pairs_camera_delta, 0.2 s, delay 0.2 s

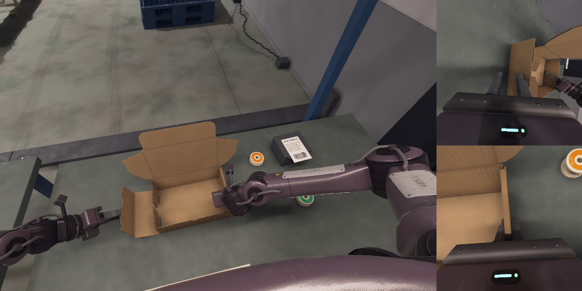R 27 178 789, -11 13 99, 97 -18 13, 9. L -332 228 706, 54 2 84, 71 -54 -45, 30. Base. Head -13 53. Camera 765, 0 -60 -80

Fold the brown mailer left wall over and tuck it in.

R: position x=-2 y=+6 z=+9 rotation rx=+0.9 ry=-0.2 rz=+0.4 grip=-2 | L: position x=+47 y=-15 z=-4 rotation rx=+6.8 ry=-3.7 rz=-5.2 grip=+40 | base forward=+0 left=+0 turn_left=+0.0
